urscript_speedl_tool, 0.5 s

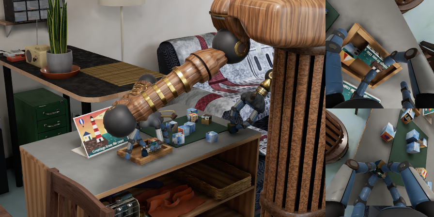R 352 807 2110, -61 77 -19, -32 -2 95, 36, tips 0 -28 178, 21 0 176, 0 27 178, -21 0 174. L -61 810 1831, 0 100 0, 71 0 -70, 33, tips 0 26 163, 116 0 176, 0 -27 163, -116 0 177. Base. Camera 857, 0 33 95, 100 0 0

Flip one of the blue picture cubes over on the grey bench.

speedl(in_tool([0.016, 0.001, -0.021, -0.02, 0.00, -1.50]), a=5) # right
rq_move(228) # right
set_thumb([0.000, 0.005, -0.003]) # right
set_index([-0.009, 0.000, -0.005]) # right
set_middle([0.001, -0.006, -0.005]) # right
set_ring([0.007, 0.000, -0.003]) # right
speedl(in_tool([0.001, -0.001, -0.002, 0.00, 0.00, 0.00]), a=5) # left
rq_move(195) # left
set_thumb([0.000, 0.012, 0.000]) # left
set_index([0.037, 0.000, -0.021]) # left
set_middle([0.000, -0.009, 0.000]) # left
set_ring([-0.044, 0.000, -0.027]) # left
set_base([0.000, 0.000, 0.000])
